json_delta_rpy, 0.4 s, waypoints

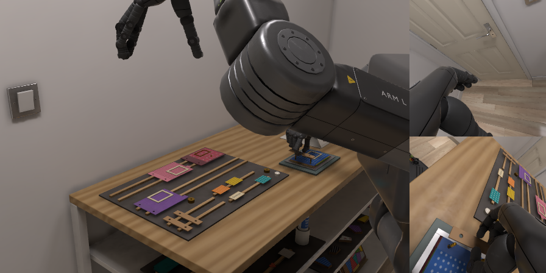R 115 -645 52, -1 1 -100, 60 80 0, 8, tips 17 29 107, 18 60 108, 6 44 64, -10 42 57, -22 41 52. L 466 82 531, 0 0 -100, -100 0 0, 96, tips 15 12 123, 21 -106 124, 4 -106 125, -13 -107 122, -28 -104 102. Base. Camera 331 787 646, 8 -93 -35, -100 -9 0

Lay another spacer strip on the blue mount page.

{"right": {"position": {"x": -5.9, "y": -8.7, "z": -3.4}, "rotation": {"roll": 0.1, "pitch": 0.8, "yaw": -3.0}, "grip": 0.00, "thumb": {"thumb_x": -0.6, "thumb_y": 2.0, "thumb_z": -1.8}, "index": {"index_x": 0.1, "index_y": -3.9, "index_z": -1.9}, "middle": {"middle_x": 0.0, "middle_y": 0.0, "middle_z": -0.1}, "ring": {"ring_x": 0.7, "ring_y": -1.4, "ring_z": 1.1}, "little": {"little_x": 0.4, "little_y": 0.0, "little_z": 0.0}}, "left": {"position": {"x": 0.6, "y": -0.6, "z": -0.1}, "rotation": {"roll": 0.1, "pitch": 0.0, "yaw": 0.0}}, "base": {"forward": -0.1, "left": 0.1, "turn_left": 0.0}}
